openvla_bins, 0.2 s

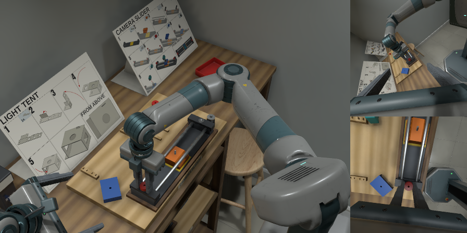R -96 217 1339, -1 71 70, 85 37 -38, 27. L -215 197 986, 41 -2 91, 55 80 -23, 128. Base. Camera 1983, 0 -72 -70

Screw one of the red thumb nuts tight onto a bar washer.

128 128 128 128 128 128 2 128 128 128 128 128 128 255 128 128 128
